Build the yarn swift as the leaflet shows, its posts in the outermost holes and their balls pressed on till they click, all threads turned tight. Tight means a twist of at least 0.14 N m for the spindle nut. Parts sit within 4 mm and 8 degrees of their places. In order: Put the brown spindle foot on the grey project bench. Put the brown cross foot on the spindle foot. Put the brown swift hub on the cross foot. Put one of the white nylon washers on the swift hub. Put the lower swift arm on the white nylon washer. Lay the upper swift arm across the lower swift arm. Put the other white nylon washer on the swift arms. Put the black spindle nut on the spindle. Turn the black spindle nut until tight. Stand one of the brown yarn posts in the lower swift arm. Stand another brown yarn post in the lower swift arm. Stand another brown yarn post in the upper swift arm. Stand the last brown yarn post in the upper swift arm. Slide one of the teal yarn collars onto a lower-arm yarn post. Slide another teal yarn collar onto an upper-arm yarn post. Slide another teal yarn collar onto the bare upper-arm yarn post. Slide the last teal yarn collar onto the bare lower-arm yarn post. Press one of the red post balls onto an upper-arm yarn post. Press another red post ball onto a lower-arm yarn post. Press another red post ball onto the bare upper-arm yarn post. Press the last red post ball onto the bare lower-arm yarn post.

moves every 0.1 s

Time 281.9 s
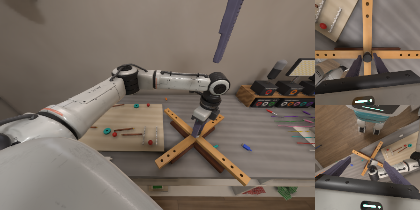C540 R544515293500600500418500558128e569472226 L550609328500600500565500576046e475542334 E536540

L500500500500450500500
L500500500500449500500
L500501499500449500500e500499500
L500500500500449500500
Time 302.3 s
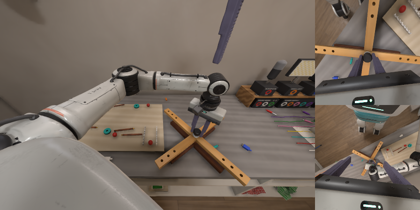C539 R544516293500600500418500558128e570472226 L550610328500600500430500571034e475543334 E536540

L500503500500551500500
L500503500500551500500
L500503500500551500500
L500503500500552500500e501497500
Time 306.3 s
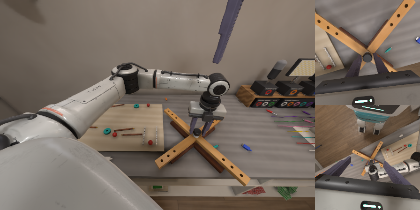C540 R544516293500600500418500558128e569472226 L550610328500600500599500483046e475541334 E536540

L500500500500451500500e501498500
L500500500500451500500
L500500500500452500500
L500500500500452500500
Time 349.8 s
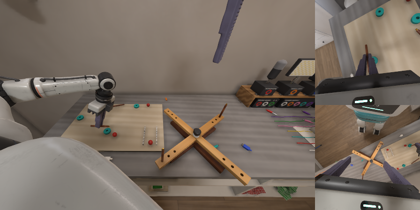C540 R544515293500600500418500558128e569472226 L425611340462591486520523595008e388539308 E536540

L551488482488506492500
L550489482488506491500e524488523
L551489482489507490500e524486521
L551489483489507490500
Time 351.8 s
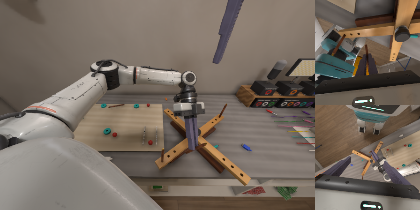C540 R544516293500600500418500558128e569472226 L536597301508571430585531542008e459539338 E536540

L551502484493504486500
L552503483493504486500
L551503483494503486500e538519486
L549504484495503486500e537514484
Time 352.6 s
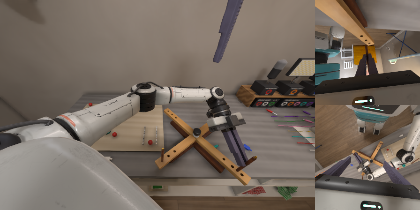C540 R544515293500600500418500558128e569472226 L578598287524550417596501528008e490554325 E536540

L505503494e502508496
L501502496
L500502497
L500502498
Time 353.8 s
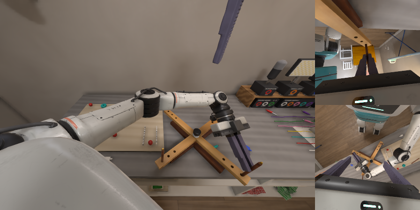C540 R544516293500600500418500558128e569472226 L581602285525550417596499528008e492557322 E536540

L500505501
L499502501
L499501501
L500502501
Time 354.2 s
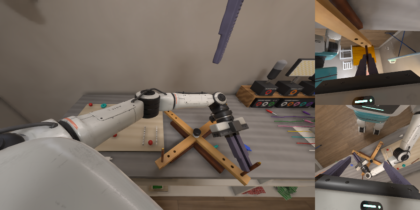C540 R544516293500600500418500558128e570472226 L581603285525550417596499529008e492558322 E536540

hold
L500502500
L500503499
L500503499
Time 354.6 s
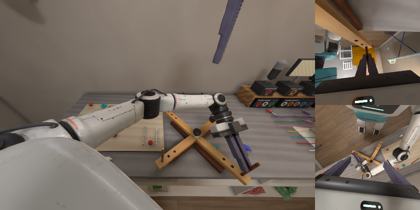C540 R544516293500600500418500558128e570472226 L581604285525550417596499529008e493558322 E536540

L501502499
hold
L500500500
hold
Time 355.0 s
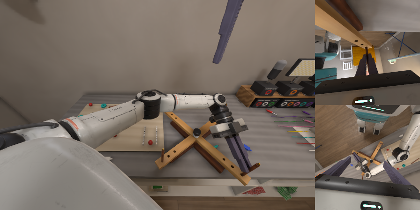C540 R544516293500600500418500558128e570472226 L582604285525550417596500528008e493559321 E536540

hold
hold
hold
hold
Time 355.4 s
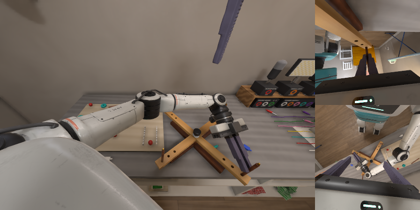C540 R544516293500600500418500558128e569472226 L582604285525550417596499529008e493559322 E536540

hold
hold
hold
hold
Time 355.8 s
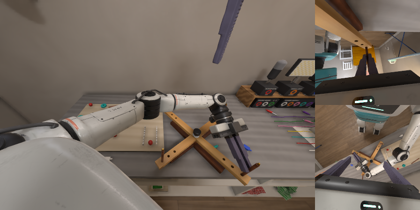C540 R544516293500600500418500558128e569472226 L582604285525550417596499529008e493559322 E536540

hold
hold
hold
hold
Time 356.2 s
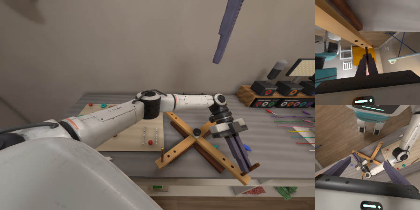C540 R544516293500600500418500558128e569472226 L581604285525550417596499529008e493559322 E536540

hold
hold
hold
hold
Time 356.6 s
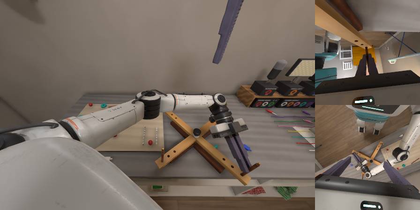C540 R544516293500600500418500558128e569472226 L582604285525550417596499529008e493559322 E536540

hold
hold
hold
L500502500
L500504500500500500524
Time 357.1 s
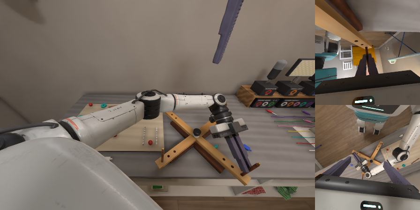C540 R544516293500600500418500558128e569472226 L582604285525550417596499529008e493559321 E536540

hold
hold
hold
L499499502
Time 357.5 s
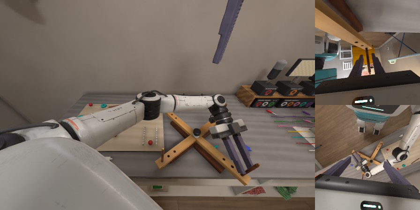C540 R544516293500600500418500558128e570472226 L582605285525550417596499529032e493559321 E536540

L497492508
L494485516
L485483524501498503500
L475485528503496505500e472485521
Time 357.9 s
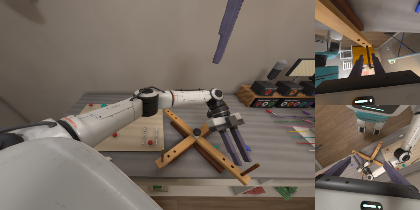C540 R544516293500600500418500558128e569472226 L578600292525551418595501530032e490556324 E536540

L465488530505494507500e459484525
L459492530505492508500e452485524
L457494531505490509500e451483521
L456495531505490509492e453483516
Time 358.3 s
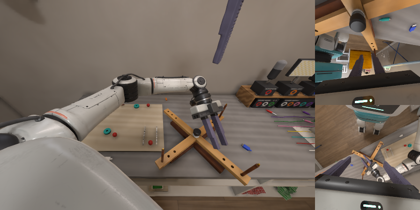C540 R544516293500600500418500558128e570472226 L561596305529561426590509542032e470549335 E536540

L456496530505491508500
L456497530505490508500
L456499531505490508500
L456499531505490508500e457485500
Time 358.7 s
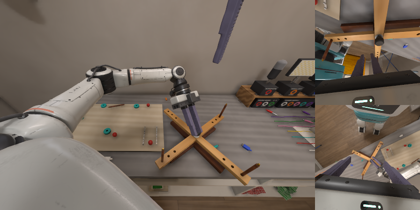C540 R544516293500600500418500558128e570472226 L544594317532569435582515555024e449544338 E536540

L457499531505489507500
L457500531505489507500
L456502531504489506500
L456502531504488506500e463493491
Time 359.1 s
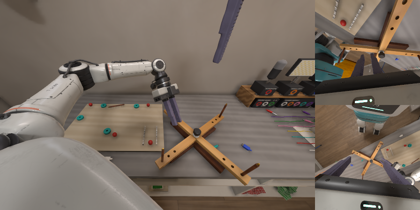C540 R544515293500600500418500558128e569472226 L522594332535577447568518571024e430539336 E536540

L456503531505488506500e465493489
L457504531505488505500e467496487
L457505531504488504500e469497486
L456505531504487504500
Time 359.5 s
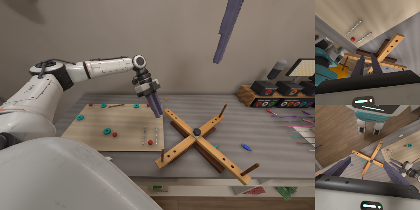C540 R544516293500600500418500558128e570472226 L502596346538583460551517584024e415537330 E536540

L456505531504487504500
L457506531504487503500
L457507532504487503500
L457508532504487503500
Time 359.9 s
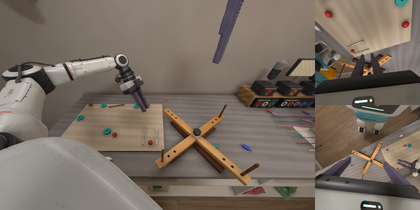C540 R544516293500600500418500558128e570472226 L483599360541587473532514594024e404538323 E536540

L457509531504487502500
L457510531504487501500
L457510531504487501500
L457511531504487500500
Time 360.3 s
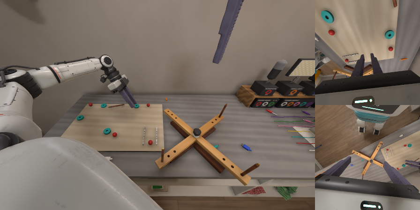C540 R544516293500600500418500558128e570472226 L464603374544589487512509599024e397539318 E536540

L458512531504486500500
L457513531503486500500
L458513531503487499500
L458513530503487498500
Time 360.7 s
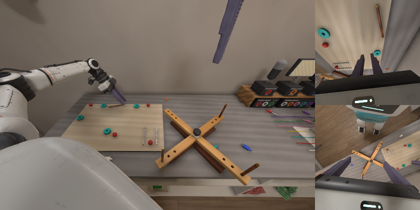C540 R544516293500600500418500558128e569472226 L445608387546589500492504600024e394539315 E536540

L459514529503487498500
L462513528503488498500
Re500500499 L470510522503490499500e506500506
L480508515502493499500
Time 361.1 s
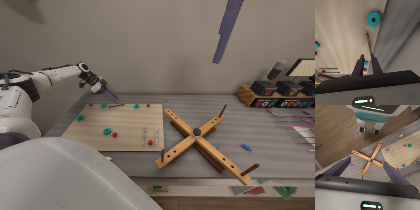C540 R544516293500600500418500558128e570472226 L428614399548587512475501597024e396541317 E536540

L491505509
L499505503
L503503501
hold
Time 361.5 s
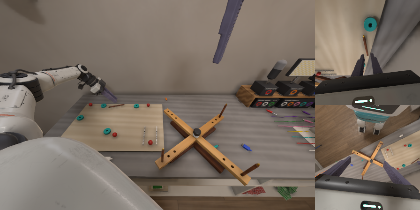C540 R544516293500600500418500558128e569472226 L426616401548586514472500596024e398541319 E536540

hold
hold
L500508499
L499517498500499501500
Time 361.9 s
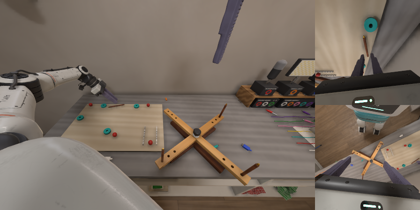C539 R544516293500600500418500558128e569472226 L426618401548587514472500596024e398542319 E536540

L499521498
L499520499
L500515500
L500510500
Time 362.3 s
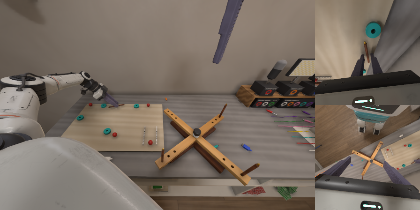C540 R544516293500600500418500558128e569472226 L426626400547587514471500596024e399544319 E536540

L500505500
hold
hold
L500501500500500500476
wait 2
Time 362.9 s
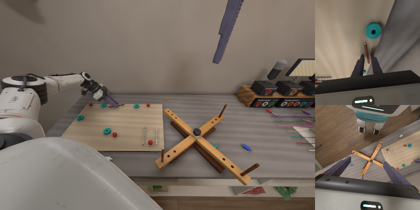C539 R544516293500600500418500558128e569472226 L426627400548587514471500596023e400544320 E536540

hold
hold
hold
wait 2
L501488500501501500500
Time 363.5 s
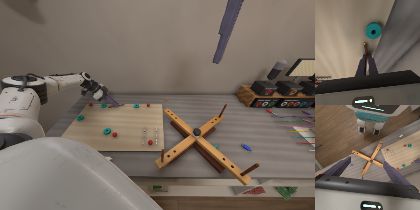C539 R544516293500600500418500558128e569472226 L426627400548587514471500596008e400544320 E536540

L503477500502502500500
L510476497506506501500
L518481494510511502500
L522484493512513502500
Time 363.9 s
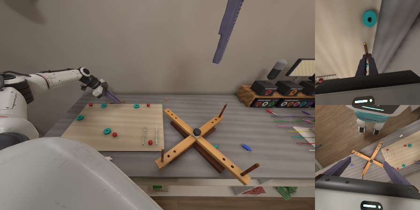C540 R544516293500600500418500558128e569472226 L432617399547586519483488598008e394541315 E536540

L523485493513513502500
L523485492513514502500
L522485492513514503500
L522486493513513503500
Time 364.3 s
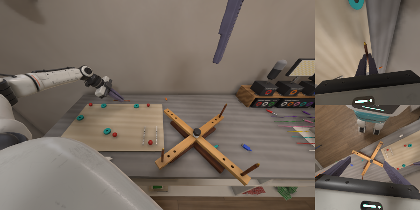C540 R544516293500600500418500558128e569472226 L442610395548584526504468595008e388539308 E536540

L523488493513513503500
L523489493513513504500
L522489493513513505500
L522489492513513504500
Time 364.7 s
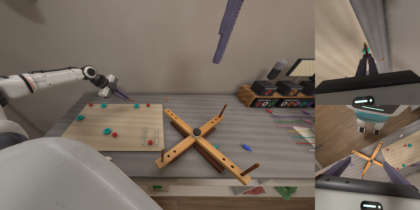C540 R544516293500600500418500558128e569472226 L451606393548582532523453585008e386538304 E536540

L522490492513513504500
L522491492513512505500
L523491493513512506500
L522492493513512506500
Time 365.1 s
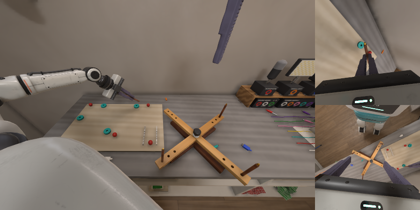C540 R544516293500600500418500558128e569472226 L462601389548578540544439565008e384537303 E536540

L522492492513512506500
L522493493513512506500
L523494493513512506500
L523495492513512507500
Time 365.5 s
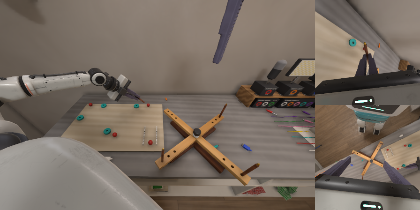C540 R544516293500600500418500558128e569472226 L472598386549574547561433543008e385537303 E536540

L522495492513511507500
L522495492513511508500
L522495493513511508500
L522496493513511508500
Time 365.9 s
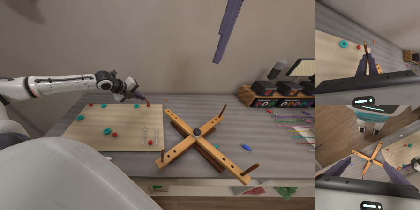C540 R544516293500600500418500558128e569472226 L481596382548570553574435517008e386538306 E536540

L523497492513511508500
L522498492513511509500
L522499493513510509500
L522499493513510509500
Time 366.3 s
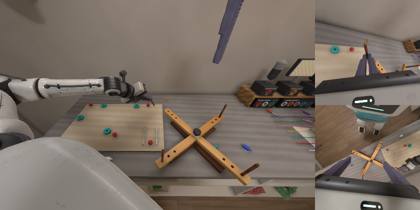C540 R544516293500600500418500558128e569472226 L492595379548565559583445492008e390539310 E536540

L522500492513510509500
L522500492513509509500
L522501492513509509500e515502516
L522502493513509510500e518501517
